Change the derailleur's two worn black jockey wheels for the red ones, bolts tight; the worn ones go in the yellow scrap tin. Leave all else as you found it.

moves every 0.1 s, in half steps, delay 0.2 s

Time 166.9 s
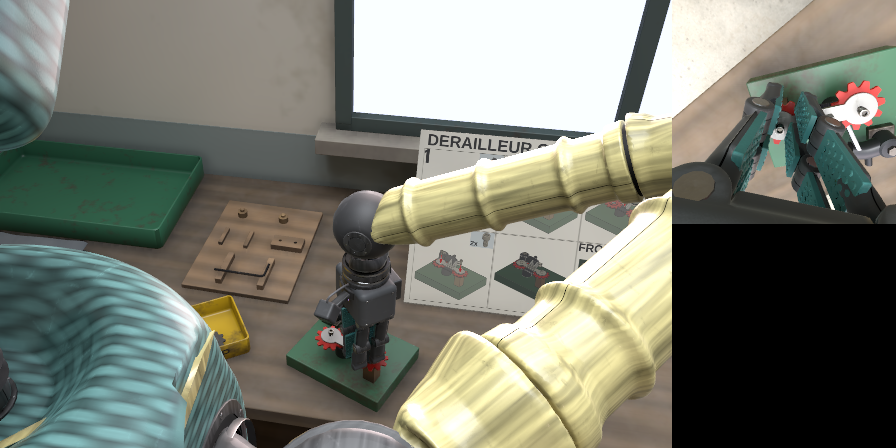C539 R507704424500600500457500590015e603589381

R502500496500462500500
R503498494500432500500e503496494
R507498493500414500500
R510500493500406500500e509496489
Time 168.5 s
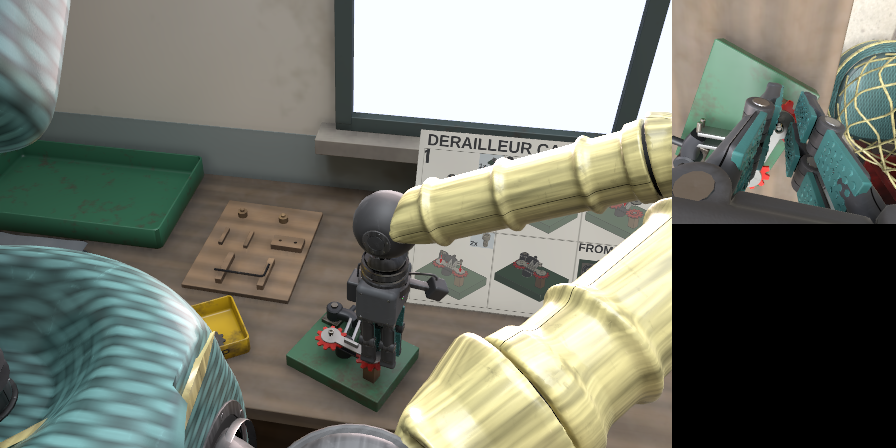C539 R514704425500600500471500404015e605585377

R497500511500402500500e496494507
R495500510501400501500e493494507
R493500510501400501500e494498508
R491500508500400500500e491498511
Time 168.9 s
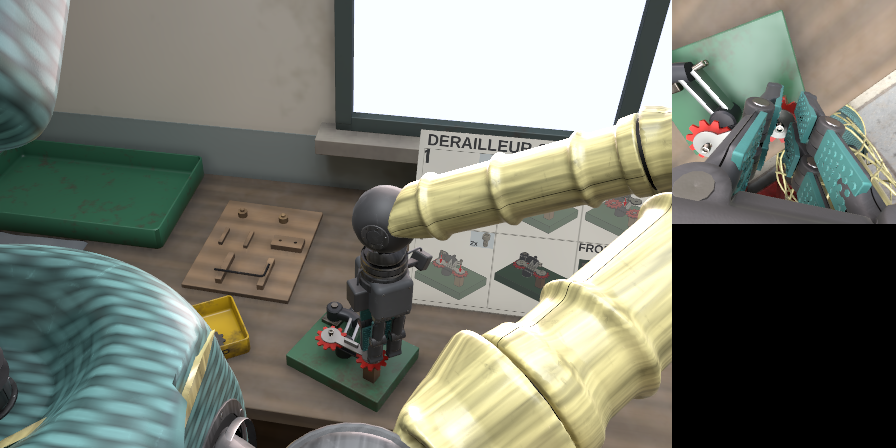C539 R514704427500600500536500407015e604585378

R490498507500402500500e491496511
R490498504500408500500e493498510
R491500503500424500485e493496510
R494500500500458500500e494498506
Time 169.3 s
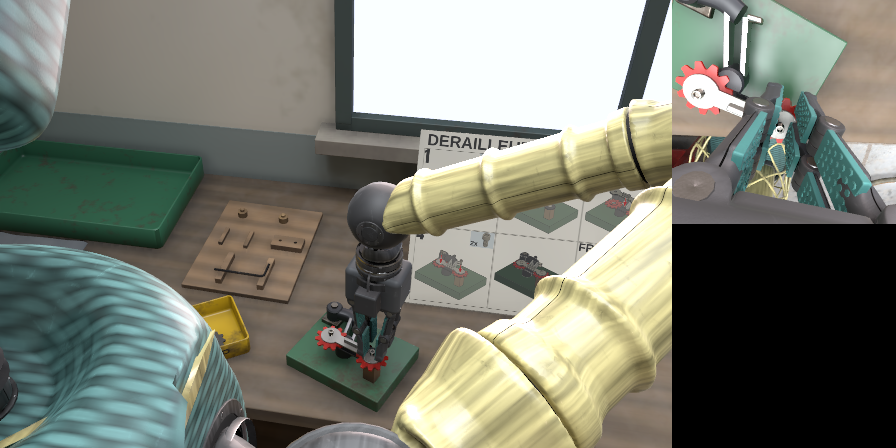C539 R512704429500600500594500465015e602584380

R497500500
R500500500500498500500
R500500500500508500500
R504500499500538500500
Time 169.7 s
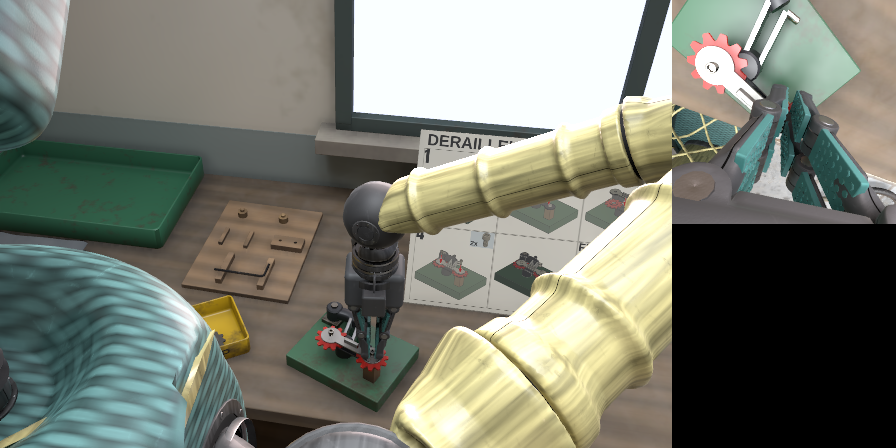C539 R511704430500600500600500492007e601583382

R506500497500568500500e510502490
R509500495501588499500
R510500493501598499500e509504489
R507500490499600499500e513508488
